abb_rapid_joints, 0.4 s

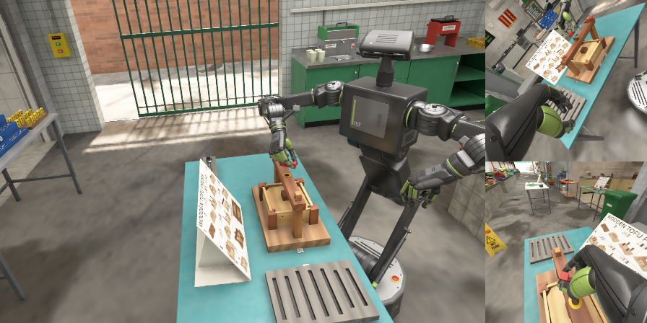R joints 72 48 -64 111 84 -57 49, 468 -56 278, -22 53 -82, 92 39 0, 5, tips 15 32 124, 16 59 125, 7 45 63, -10 42 56, -22 41 51. L joints 81 85 -63 100 118 -80 -43, 403 381 310, 1 0 -100, -50 87 0, 19, tips 15 -30 125, 24 -64 126, 6 -64 125, -10 -41 66, -22 -39 59. Torso joints 456. Base. Camera 1233 695 903, -50 -71 -49, -80 60 -6
T_ROB_R: MoveAbsJ [72.0,48.2,-63.8,111.2,83.8,-56.9,48.6], vmax, fine, tool0;
T_ROB_R: g_MoveTo 5.5;
T_ROB_R: Set_thumb [15.2,31.6,124.2];
T_ROB_R: Set_index [15.7,59.2,125.2];
T_ROB_R: Set_middle [6.7,44.9,62.6];
T_ROB_R: Set_ring [-10.0,41.9,56.3];
T_ROB_R: Set_little [-21.8,41.5,50.8];
T_ROB_L: MoveAbsJ [80.6,85.0,-62.7,100.4,117.7,-80.1,-42.9], vmax, fine, tool0;
T_ROB_L: g_MoveTo 19.1;
T_ROB_L: Set_thumb [14.7,-29.6,124.6];
T_ROB_L: Set_index [24.1,-63.6,125.8];
T_ROB_L: Set_middle [6.1,-63.9,125.4];
T_ROB_L: Set_ring [-9.7,-40.6,66.3];
T_ROB_L: Set_little [-21.5,-39.1,59.4];
Set_torso [455.9];
Set_base [0.0,0.0,0.0];

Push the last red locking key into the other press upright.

T_ROB_R: MoveAbsJ [74.1,28.1,-66.4,93.6,95.0,-60.7,25.2], vmax, fine, tool0;
T_ROB_R: g_MoveTo 0.0;
T_ROB_R: Set_thumb [16.0,44.9,120.2];
T_ROB_R: Set_index [17.7,46.1,120.3];
T_ROB_R: Set_ring [-10.1,42.1,56.2];
T_ROB_R: Set_little [-21.4,41.5,50.7];
T_ROB_L: MoveAbsJ [80.6,85.0,-62.6,100.4,117.8,-80.2,-42.8], vmax, fine, tool0;
T_ROB_L: g_MoveTo 19.3;
T_ROB_L: Set_thumb [14.9,-29.1,124.6];
T_ROB_L: Set_middle [6.3,-64.5,125.4];
T_ROB_L: Set_ring [-9.8,-40.6,66.4];
T_ROB_L: Set_little [-21.1,-39.0,58.9];
